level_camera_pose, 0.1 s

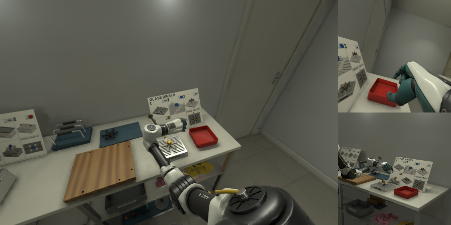R 76 529 579, 48 71 51, 79 -60 9, 26, tips 15 18 124, 15 75 125, 6 44 74, -10 40 66, -21 39 60. Base. Head -36 36. Camera 705, 0 59 81, 100 0 0
R519632395548571551579440509026t500500500i500500500m500500500r500500500l500500500 B500500500 E500500

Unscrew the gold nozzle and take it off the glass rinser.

R511641390532580550594470487026m501500500l501500500 E501500
